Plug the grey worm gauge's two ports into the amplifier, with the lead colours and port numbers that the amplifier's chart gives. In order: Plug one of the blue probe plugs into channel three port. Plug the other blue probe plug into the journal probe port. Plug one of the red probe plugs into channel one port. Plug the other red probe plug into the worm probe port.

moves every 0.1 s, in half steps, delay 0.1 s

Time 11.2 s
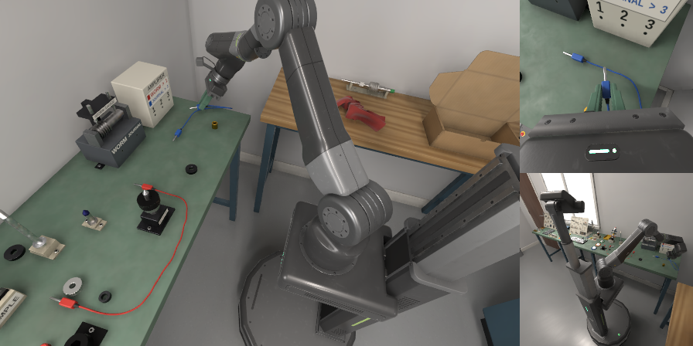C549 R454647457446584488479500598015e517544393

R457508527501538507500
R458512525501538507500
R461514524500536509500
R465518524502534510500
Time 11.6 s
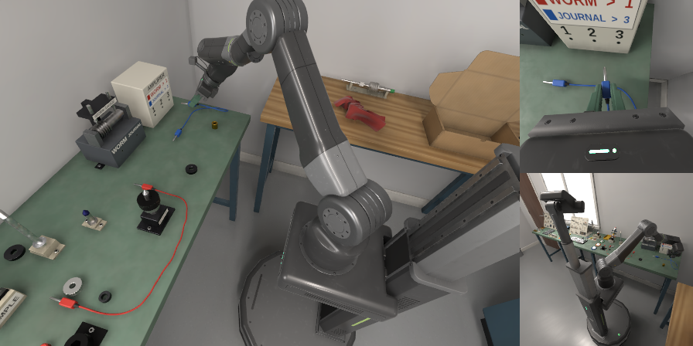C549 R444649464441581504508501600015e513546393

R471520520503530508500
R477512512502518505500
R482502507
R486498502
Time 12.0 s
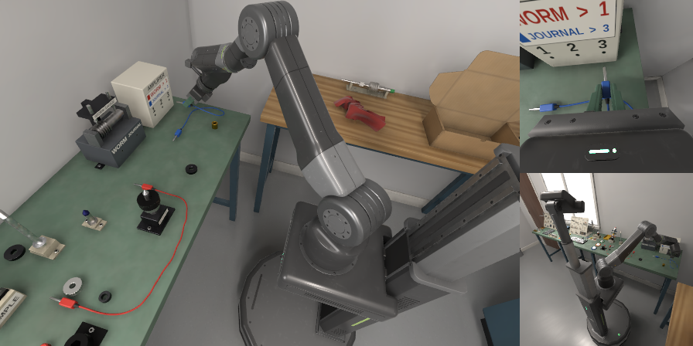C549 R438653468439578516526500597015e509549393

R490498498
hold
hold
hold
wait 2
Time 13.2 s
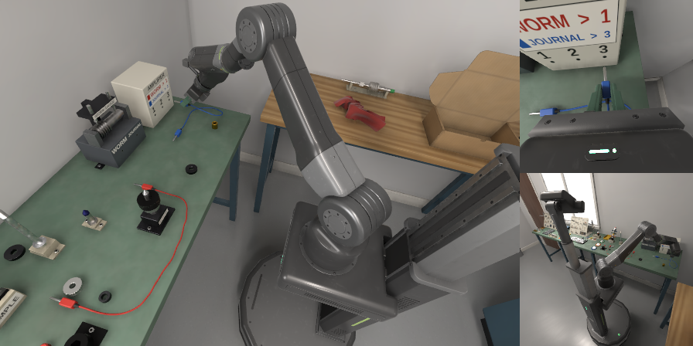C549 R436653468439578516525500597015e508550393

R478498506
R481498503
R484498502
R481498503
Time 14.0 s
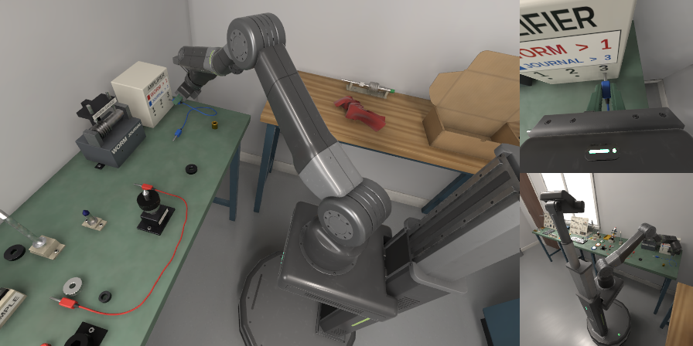C549 R427653471440578516526501597015e502556393

R474496504
R479498504503502503500
R486496502
hold
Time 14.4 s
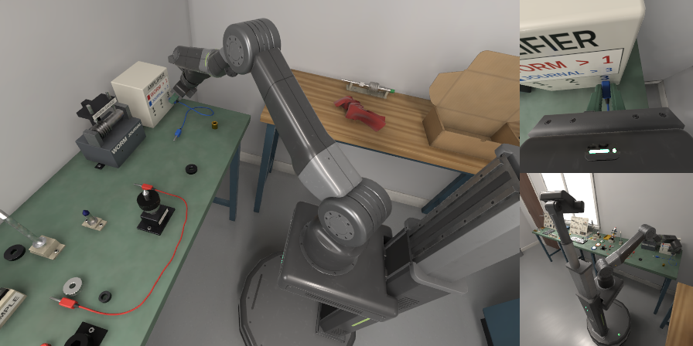C549 R423653472440578516526500596015e500559394

hold
R498496499
R505496498
R506496496501500503500
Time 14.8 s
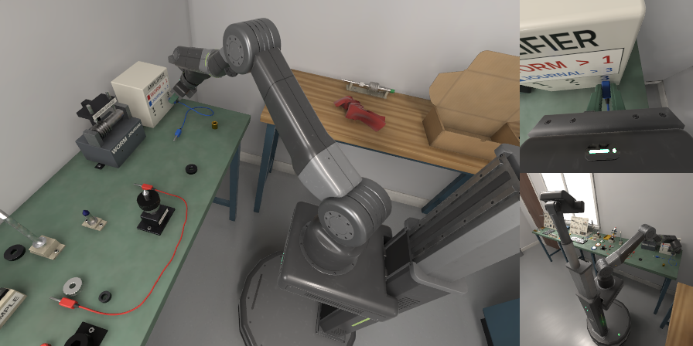C549 R423653472440578516527500596015e501558394

hold
hold
R504496495500500500527
hold
hold
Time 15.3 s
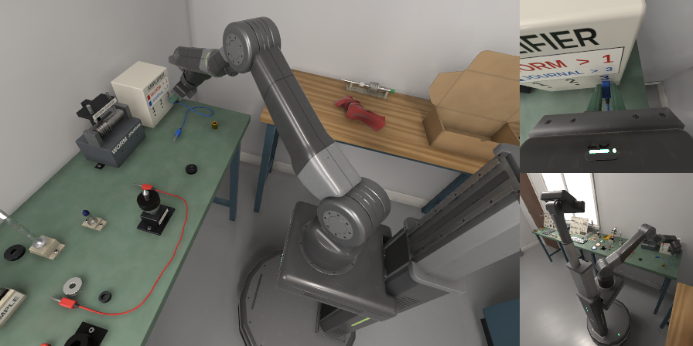C549 R423653472439578517527500596015e501558393

hold
R503496497
R511484494500498500500
R518472488500494500500
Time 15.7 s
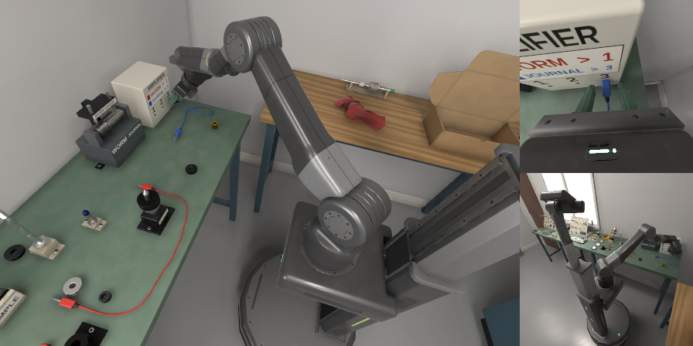C549 R424653471439578517527500596042e501557393

R523472477501482498500
R523482467500470496500
R521488463498464495500
R516494463498462495500
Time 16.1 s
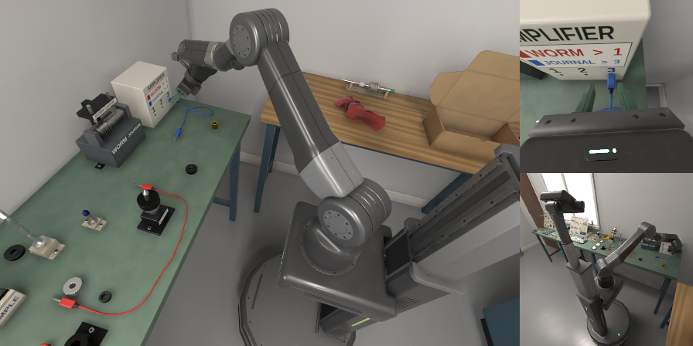C549 R428648467439579509514500599042e505553393

R513498464501464494500
R513498466500464496500
R512498468500464496500
R510500472502464496500
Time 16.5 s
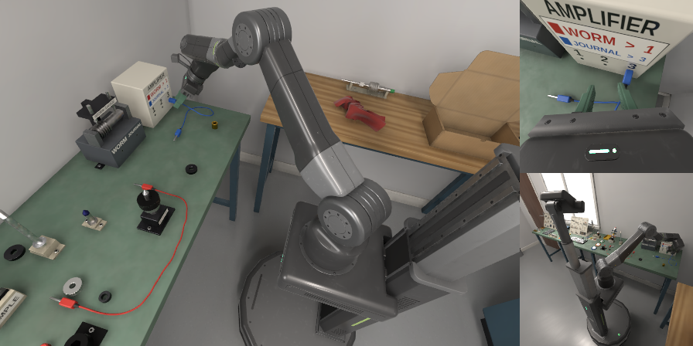C549 R431647460442581492486500599042e506553394

R508502471502462496500
R508500471501464498500
R509502474501464498500
R509502475501464498500
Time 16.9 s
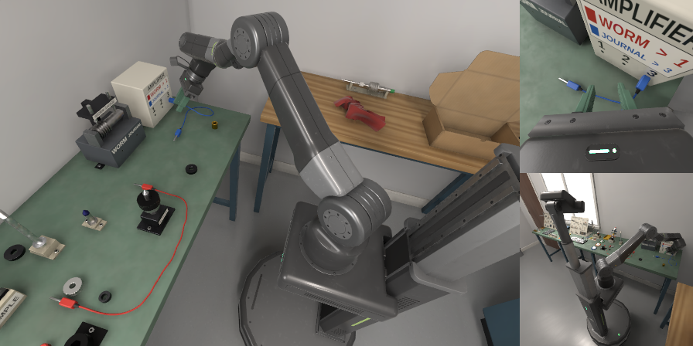C549 R433648454448583477460500591042e505555395

R509502475501464498500
R509500475501464498500
R509502475501464498500
R506502476500462500500
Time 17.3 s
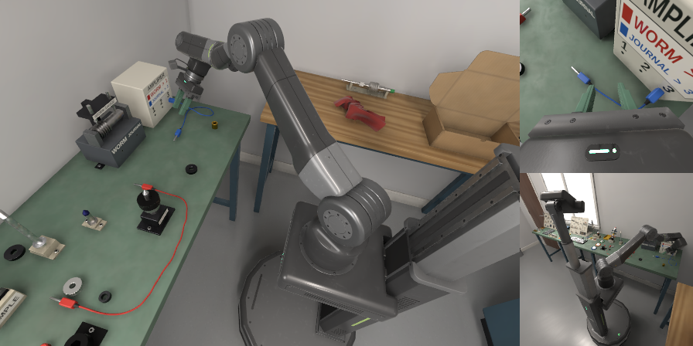C549 R435649449458584465436500577042e503559396

R507502479500462500500
R507504479500464500500
R507502479500464500500
R507502479499464502500
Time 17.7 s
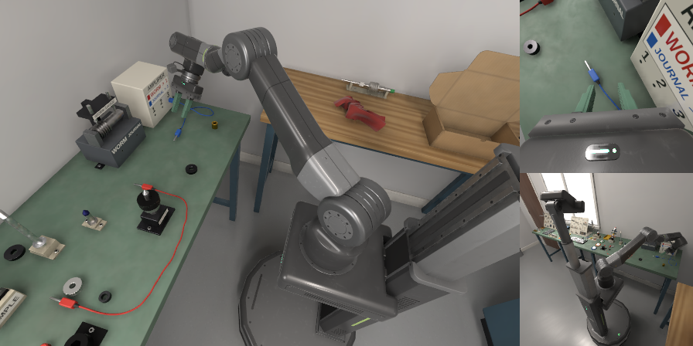C549 R436650445469584455417500556042e499565397

R506504481499464502500
R506506481498464499500
R506506481498468499500
R505508483499474502500
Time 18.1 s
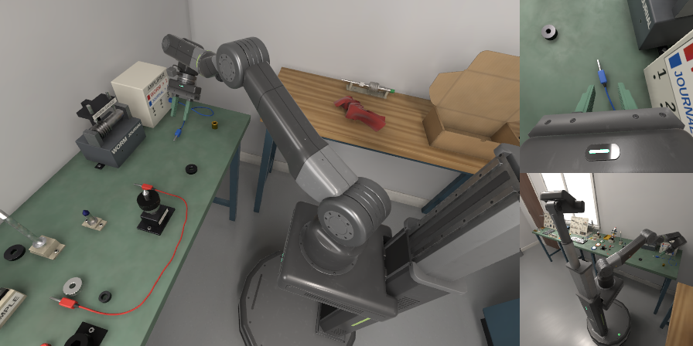C549 R437651441483583447405500531042e496571397

R502508486499484502500
R500510489
R501506492
hold
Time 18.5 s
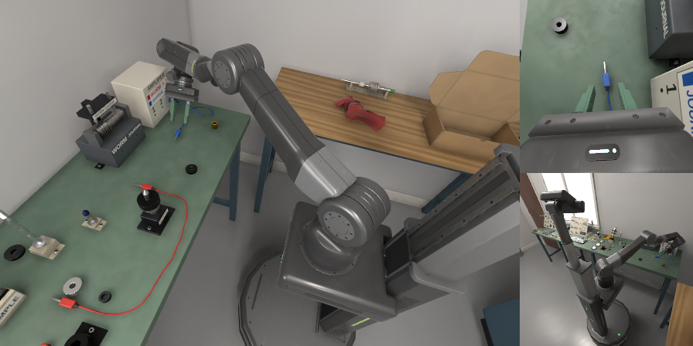C549 R437653438489583445402500519042e493574397

hold
R501498498
R501500498
R500510491500502500500
R496520483
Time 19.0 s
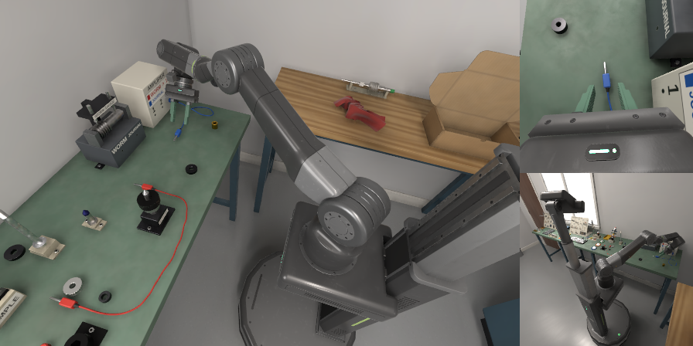C549 R437654438489583445402500519042e493574397

R497528477501502498500
R497530477
R497524481
R499516487
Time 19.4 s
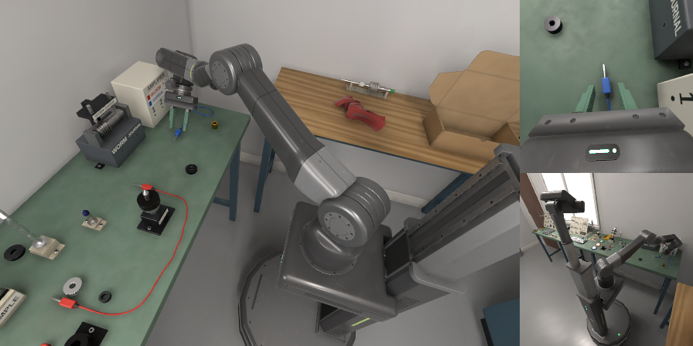C549 R436660434489583445402501520042e492574395

R501508492
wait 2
R501496498500500500460
R501498498500500500460
R502498496502500501460
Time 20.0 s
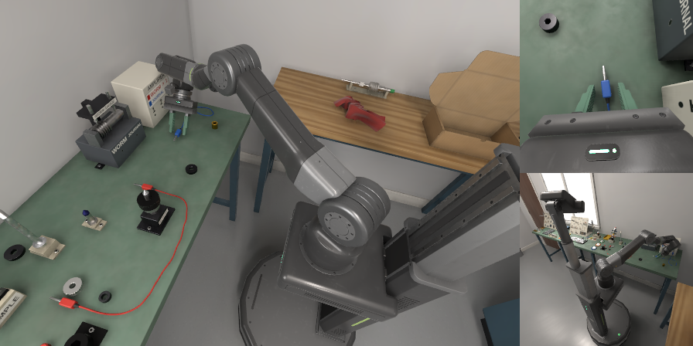C549 R436662432489583445402501520042e492574395

hold
hold
hold
hold
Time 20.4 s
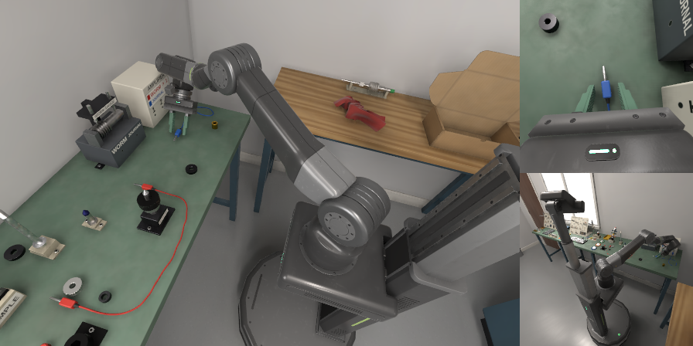C549 R436662432489583446402500520042e492573395

R501498498500500500462
hold
hold
R502496496500502500500
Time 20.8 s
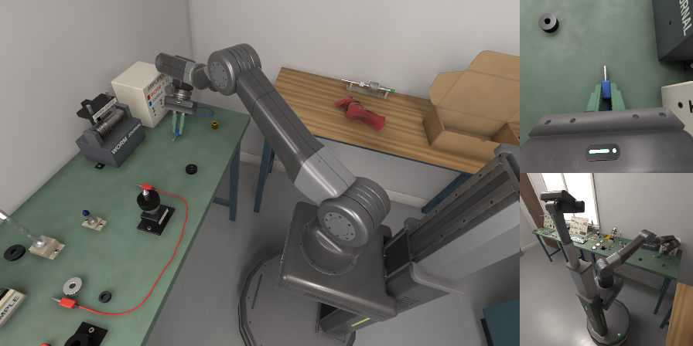C549 R436662432489583446402500520015e492573395

R503488493500510500500
R502478490502518501500
R499474487504526500500
R498478486503534499500
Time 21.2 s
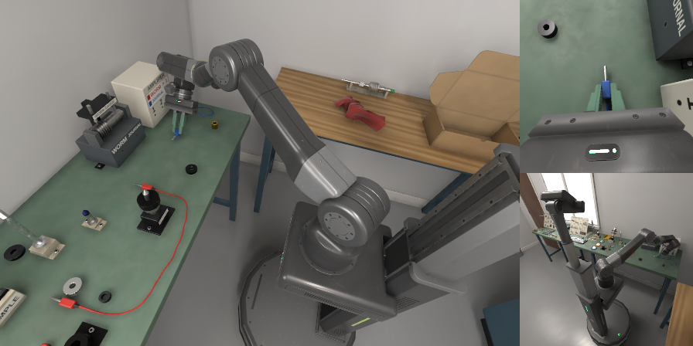C549 R436660431485583447404500527015e493569394

R498480486503538499500
R498482486503538499500
R494482484503536499500
R492484483503536499500
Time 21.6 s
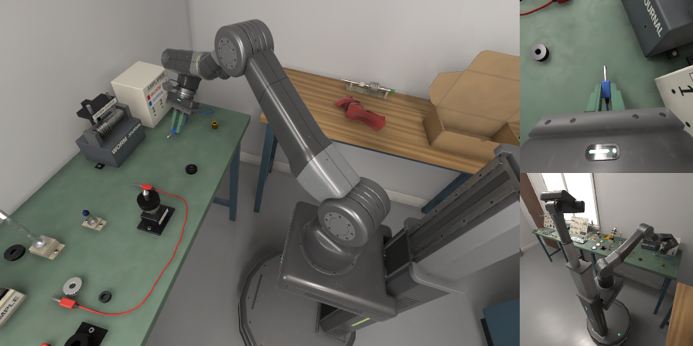C549 R435656429472585454415500552015e497557389

R492484483503538499500
R493484482501538498500
R491486481501536498500
R489488480500536500500
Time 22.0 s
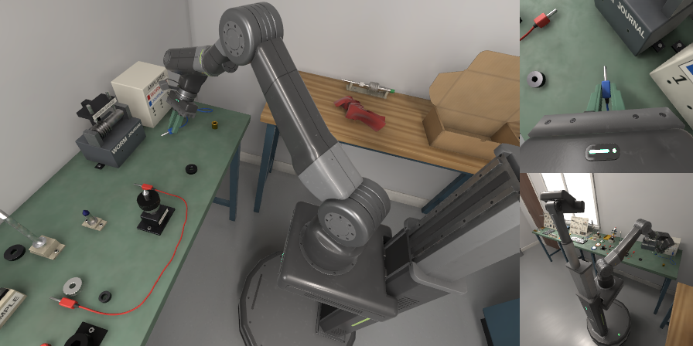C549 R433653425462585465433500574015e500548384

R491490481500538500500
R491490481502538501500
R489490480502536501500
R490492478500536500500
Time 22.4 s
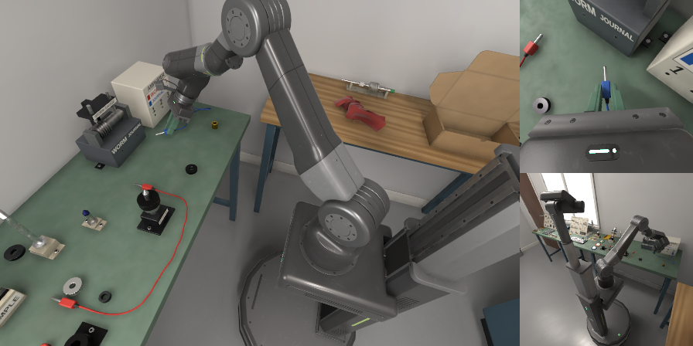C549 R431651421453585477456500590015e502540378

R490496478499538502500
R492498479499538502500
R492502479501536503500
R492504479501536503500
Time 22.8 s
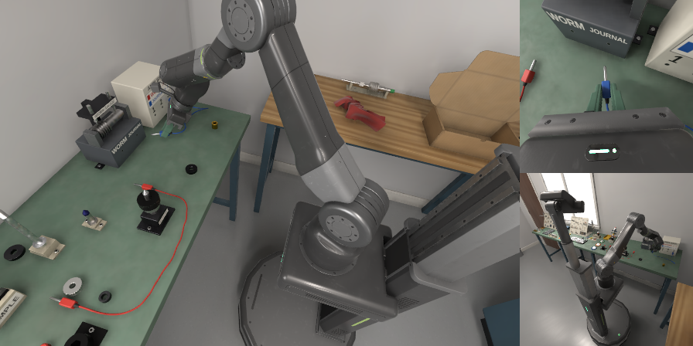C549 R429651417448585491483500599015e503535371

R492506479501538503500
R491506481501538503500
R487506481501534503500
R485504485501530503500
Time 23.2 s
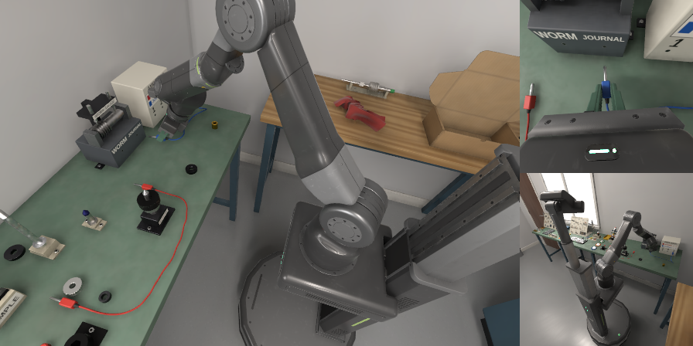C549 R426652413446584507512500599015e501533364

R484502493501518503500
R483500499
R486498502
R491498500
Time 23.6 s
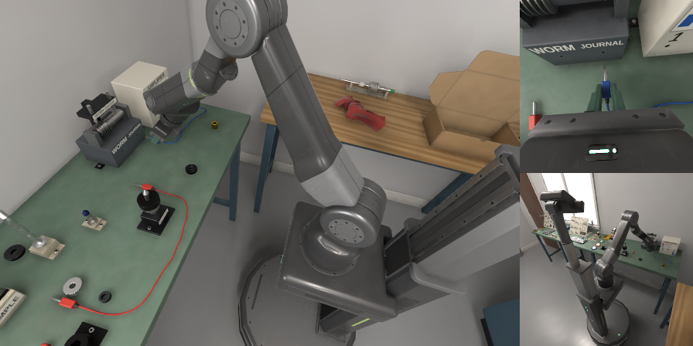C549 R422653412446583515526500597015e498533361

hold
hold
hold
R490498502
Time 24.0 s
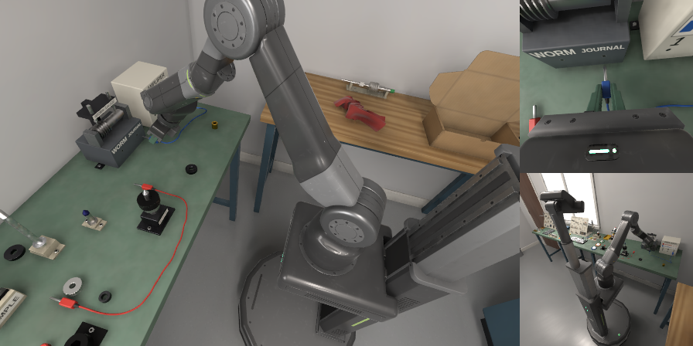C549 R421653412446583515525500597015e497534361

R478496506
R476498505
R481498503
R483498504501500503500
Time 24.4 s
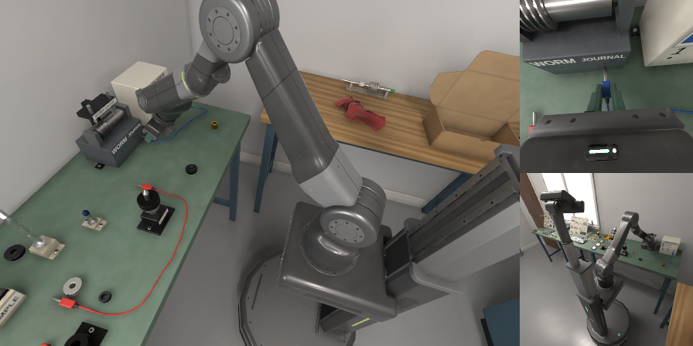C549 R417653413446583514525500597015e495536361

R481496505
R476498505
R473498506
R471498507500500500500
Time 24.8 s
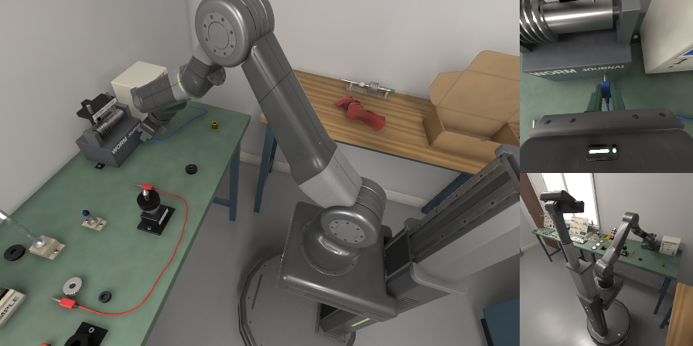C549 R413653414445583515525500597015e493538361

R471498507
R471500507
R481498505
R483498504
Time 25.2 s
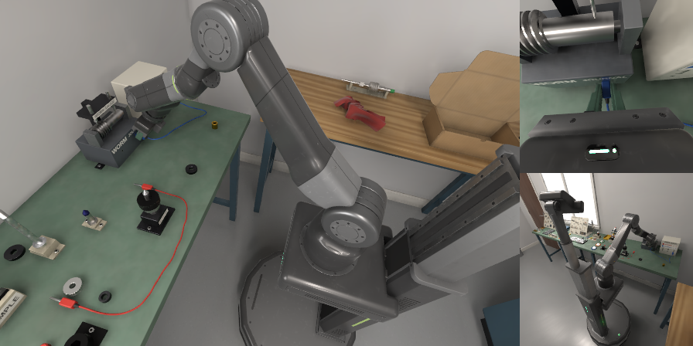C549 R409653415446583514525500597015e491540362

hold
hold
R495498502
R504500500
R505498498
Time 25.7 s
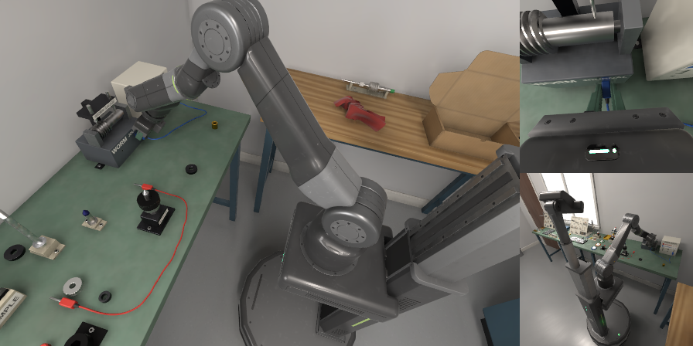C549 R409653415446583514525500597015e491540362

R505498498
hold
hold
R503498497500500500514
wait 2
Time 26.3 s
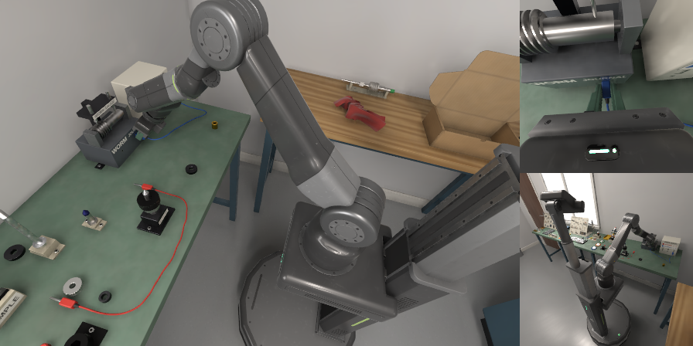C549 R409653415445582514525500597015e491540362

hold
hold
hold
R506490496
R511476490
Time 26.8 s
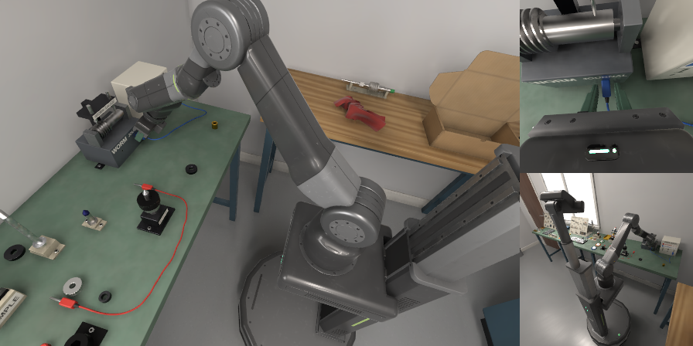C549 R409653415445583514525500597029e492540362

R515466472
R511464446499500497500
R505466424
R501470409
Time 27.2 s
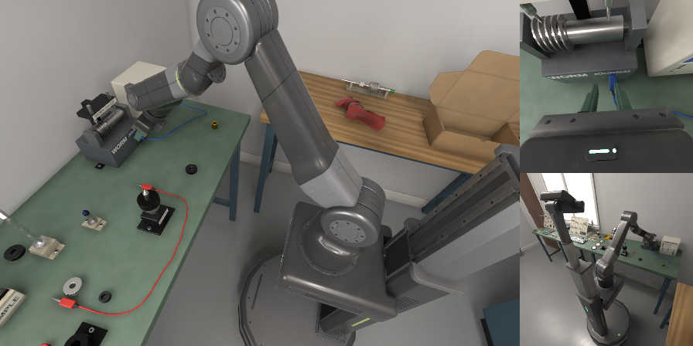C549 R411647409446583514525500597029e495534357

R500474400499500497500
R502478396
R502482396499500497500
R502486396
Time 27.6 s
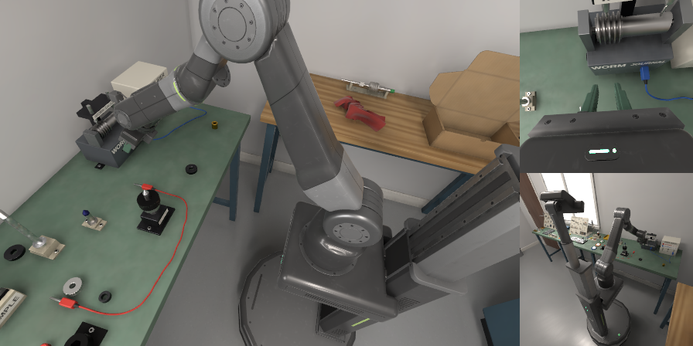C549 R411641388447584514525500597029e498527344

R500488395501502498500
R502492396499502497500
R503494394
R505498395
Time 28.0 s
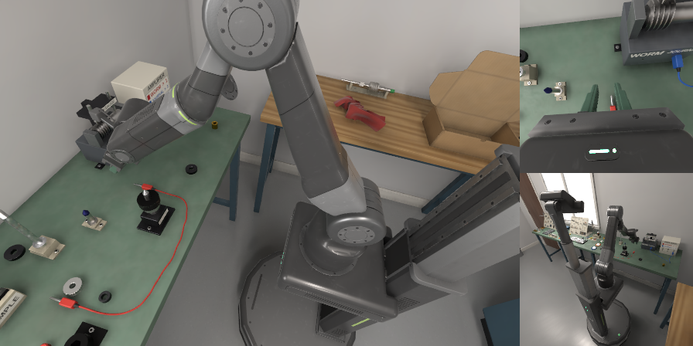C549 R411639365449585514526500596029e500523332

R505502395500500500500
R504504397
R504506397
R506506398
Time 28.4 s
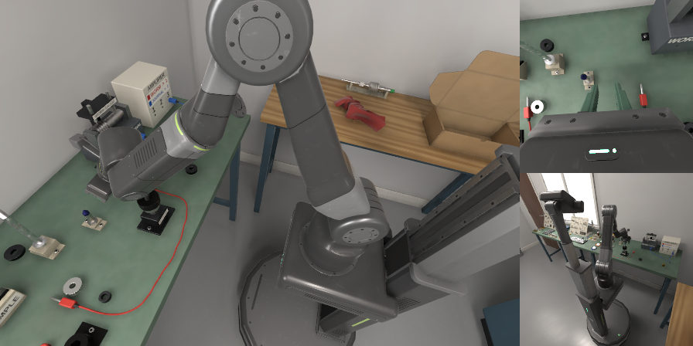C549 R412639342450585514526499596029e502522321

R508510397
R508514397499502502500
R508516398
R509518399498502504500
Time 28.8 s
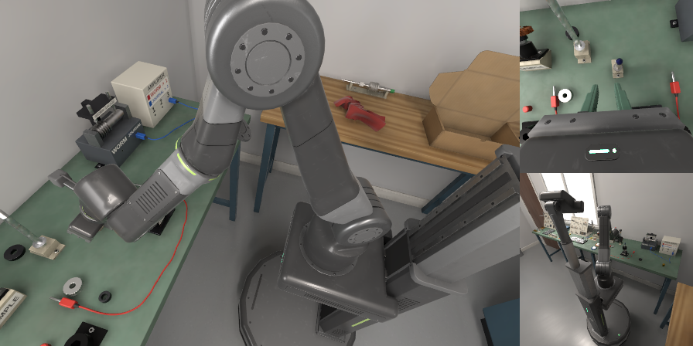C549 R412642319449585515527499596029e501523311

R509520401499500506500
R510522402499500506500
R509524410500500504500
R509524421500500504500
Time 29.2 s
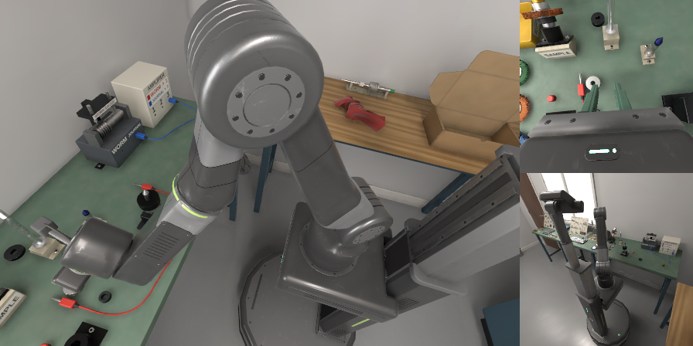C549 R414646297447583516528500596029e499526301

R508522438500500504500
R504518456500500504500
R501516474
R495512491499500502500
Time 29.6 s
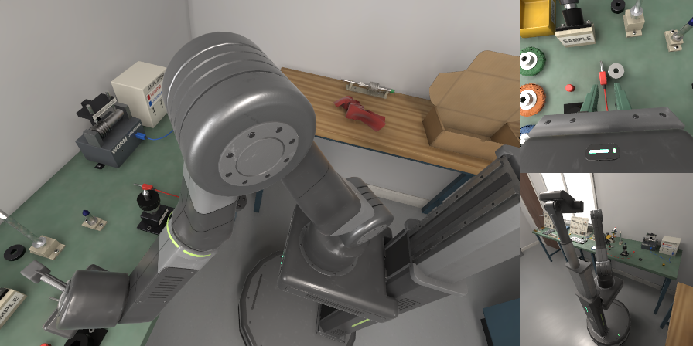C549 R415652282444581517528500596029e497531292

R496508500
hold
hold
hold
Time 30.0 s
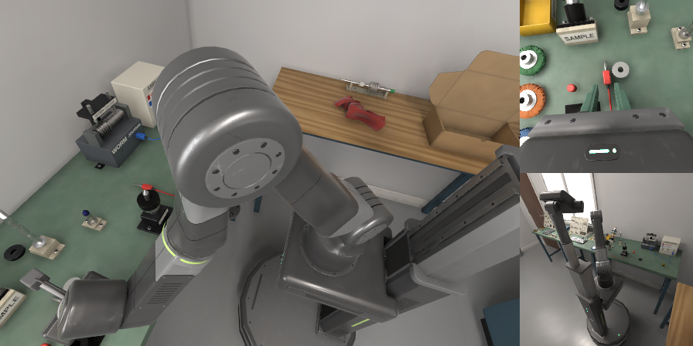C549 R414654281444581517528500596029e495533291

hold
hold
R502498505
hold
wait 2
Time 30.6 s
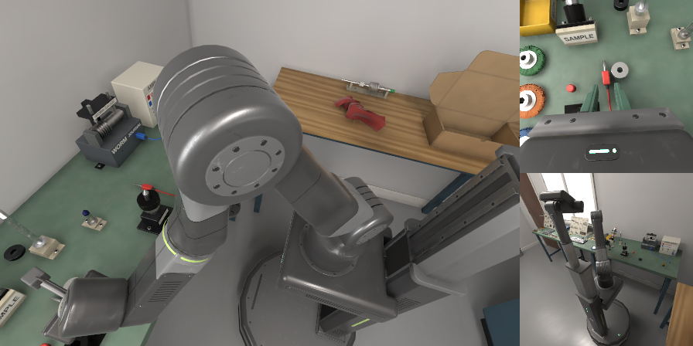C549 R414654282444581517528500596029e495532291

R497510503500502500495
R489522506501504503500
R483528508501504503500
R483528508501504503500
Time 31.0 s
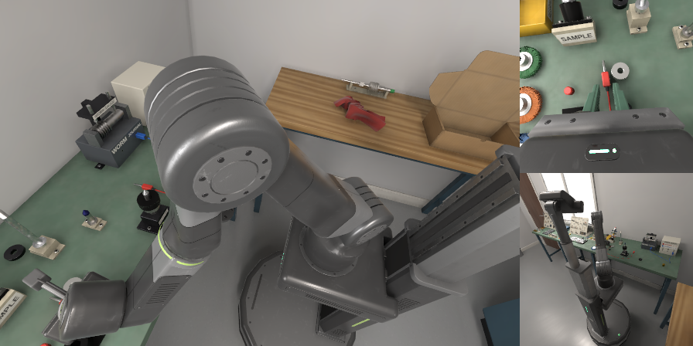C549 R412657282443580518530500595024e493535291

R489524506
R492516503
R497506503
hold
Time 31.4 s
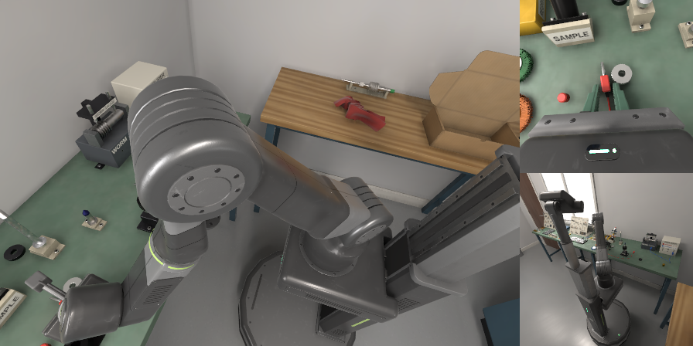C549 R409662283443580519532500595024e489539291

hold
R501498503500500500476
hold
hold
hold
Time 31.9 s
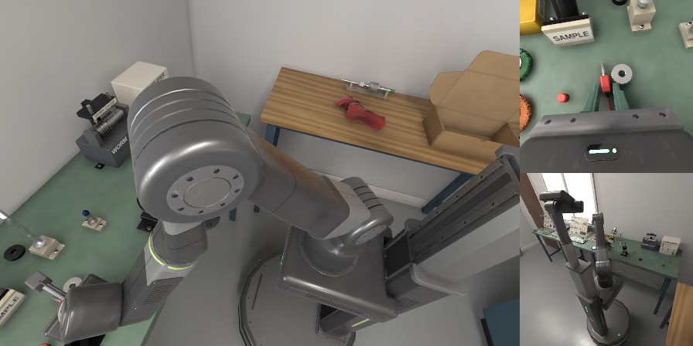C549 R409662283443580519531500595024e488539291

hold
hold
R503496499
R503480493
R506458485498500499500
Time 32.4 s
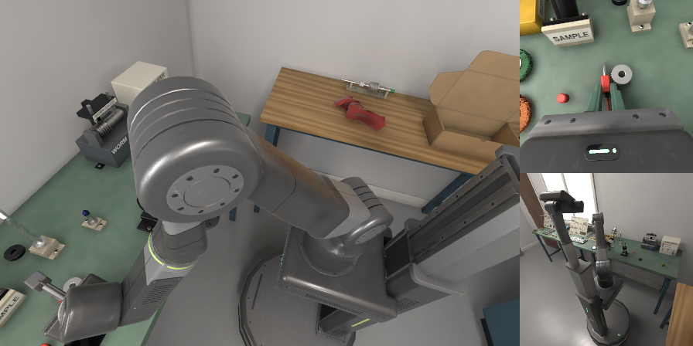C549 R409662283443580519531500595015e488539291

R513436490497500497500
R521418503498500495500
R528410525501500494500
R534412546501500494500
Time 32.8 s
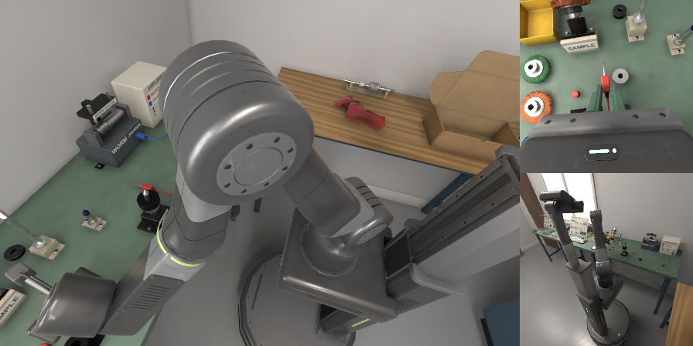C549 R412647282445582518531500595015e497531291

R537420564498500495500
R538428578498500495500
R538436587499500493500
R537444590499500493500
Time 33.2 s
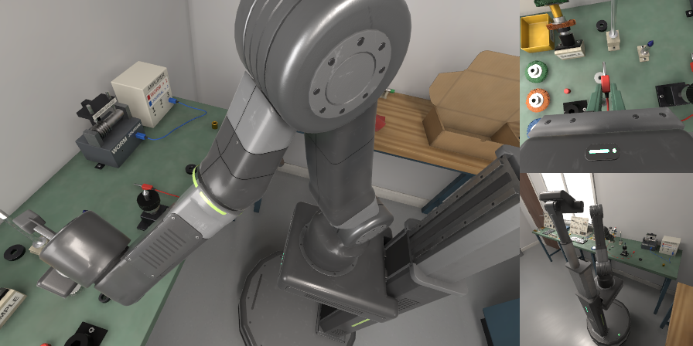C549 R420630297448584516530500595015e512518301

R534452596498500495500
R534460600500500496500
R531466603500500496500
R528472604501500494500
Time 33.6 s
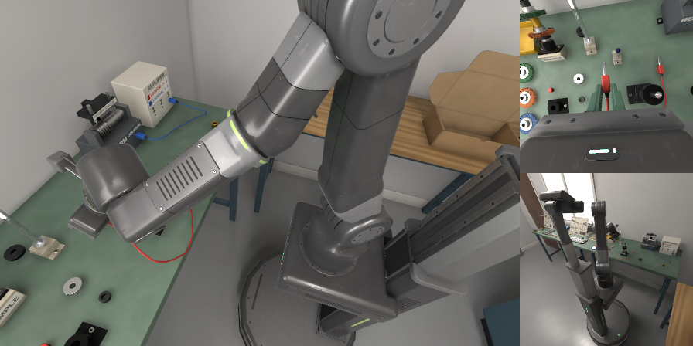C549 R426621315451586515530501595015e523511312

R528480606501500494500
R525484607500500496500
R523488611
R522492610501498498500
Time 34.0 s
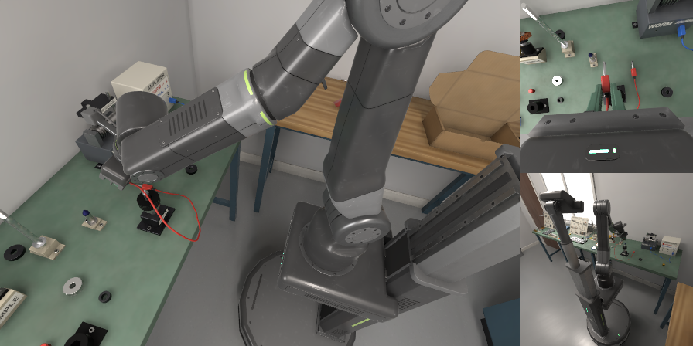C549 R433616341455588513529501596015e530508320

R520498609502498496500
R519502611
R514508611501500498500
R513512609
